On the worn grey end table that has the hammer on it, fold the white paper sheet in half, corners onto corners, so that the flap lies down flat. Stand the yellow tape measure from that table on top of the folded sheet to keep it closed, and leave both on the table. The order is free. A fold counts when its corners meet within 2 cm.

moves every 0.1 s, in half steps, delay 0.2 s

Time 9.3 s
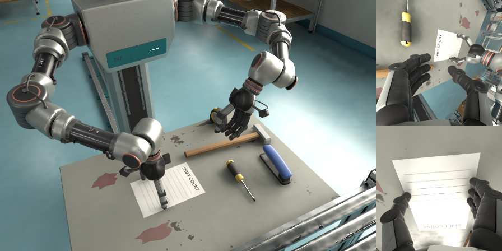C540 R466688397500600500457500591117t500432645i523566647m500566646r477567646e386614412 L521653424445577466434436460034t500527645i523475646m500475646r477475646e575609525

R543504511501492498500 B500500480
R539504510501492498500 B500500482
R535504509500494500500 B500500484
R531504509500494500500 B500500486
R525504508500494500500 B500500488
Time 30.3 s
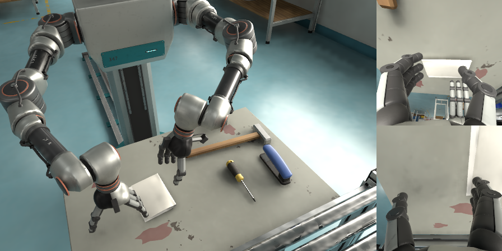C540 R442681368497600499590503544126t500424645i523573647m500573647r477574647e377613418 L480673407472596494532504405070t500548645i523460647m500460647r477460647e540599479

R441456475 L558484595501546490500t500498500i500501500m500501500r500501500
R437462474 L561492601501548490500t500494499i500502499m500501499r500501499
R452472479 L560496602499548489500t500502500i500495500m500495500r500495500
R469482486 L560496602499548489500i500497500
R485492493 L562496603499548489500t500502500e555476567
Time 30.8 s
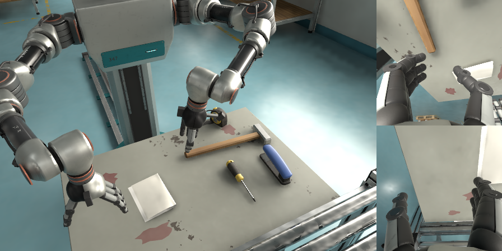C540 R428668363498600499592502540126t500424645i523574646m500574647r477574647e367605418 L495666431481598504491502400055t500538645i523465647m500465646r477465647e557589492

L562496603497548489500
R500500500 L562496605495548490500
L562496605495546490500
L560494602494546492500
L557496595496544492500
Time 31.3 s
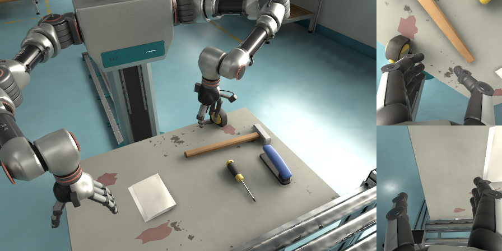C540 R424666361498600499592503540126t500424645i523574646m500574647r477574647e365604418 L512664460493600504449500414059t500539645i523462647m500462646r477462647e573584513

L544498574497532495500e528498580
L529498549497522497500e516498557
L514500523
hold
L500500500503500499500
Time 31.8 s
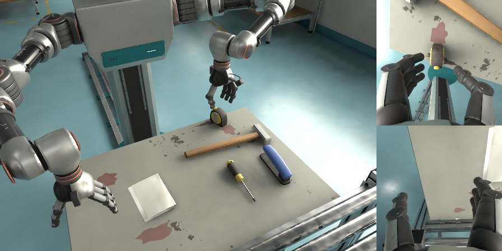C540 R424665361498600499592503540126t500424645i523574646m500574647r477574647e365604418 L525663482499600499423499436059t500539645i523462647m500462646r477462647e583584537

hold
L500502500t500497500i500503500m500503500r500503500
L497516503500502500500i500502500m500502500r500502500
L494532505500504500500t500485498i500508499m500507499r500508499
L492548504500504500500t500497500i500503500m500503500r500503500
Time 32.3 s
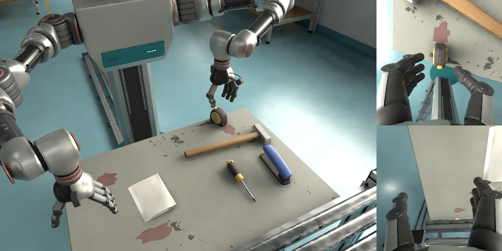C540 R424666361497600499592503540126t500424645i523574646m500574647r477574647e365604418 L525663483500600500422500437059t500539645i523463647m500463646r477463647e584584538

L492556504t500489498i500507499m500507499r500507499
L497556503t500503501i500499501m500500501r500499501
L499548502
L500532500
L500520500i500499500m500499500r500499500
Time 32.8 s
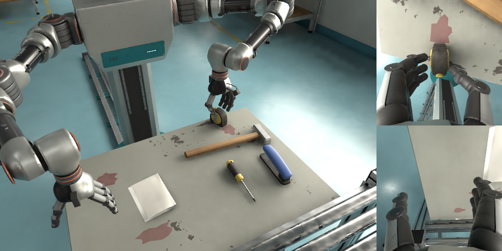C540 R424666361497600499592503540126t500424645i523574646m500574647r477574647e365604418 L523676484500600500421500439043t500529644i523469646m500469646r477469646e583590534

Lt500502500
L500502500
hold
hold
Lt500495500i500505500m500505500r500505500
hold
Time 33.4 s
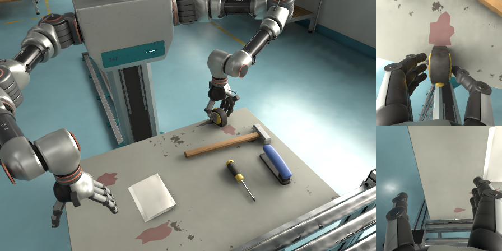C540 R424666361497600499592503540126t500424645i523574646m500574647r477574647e365604418 L523681484500600500421500439050t500535645i523467647m500467647r477467647e583592533

Lt500495500i500506500m500505500r500505500
Lt500495500i500506500m500505500r500506500
Lt500495500i500506500m500505500r500505500
Lt500495500i500506500m500505500r500505500
Lt500495500i500506500m500505500r500506500
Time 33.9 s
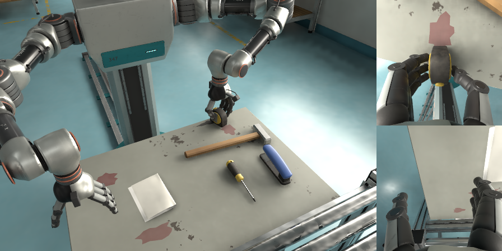C540 R424666361497600499592503540126t500424645i523574646m500574647r477574647e365604418 L523681484500600500421500439038t500529645i523474647m500473647r477474647e583592533

Lt500495500i500501500m500505500r500506500
Lt500500499m500505500r500506500
Lm500501500r500506500
Lt500491497i500507498m500504498r500504498
Lt500482494i500510497m500507497r500506497
